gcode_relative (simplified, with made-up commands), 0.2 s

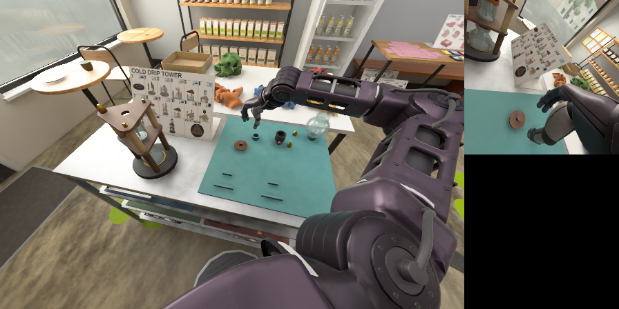R 474 -299 1029, 0 0 -100, 99 12 0, 37, tips 12 15 104, 20 64 105, 5 65 105, -8 34 56, -18 33 50. Base. Head -28 52. Camera 117 -38 1395, 55 -29 -78, -46 -89 0

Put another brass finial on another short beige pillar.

G91 G1 X0.4 Y-45.7 Z-13.5 A-0.3 B0.3 C-4.3 S37.2
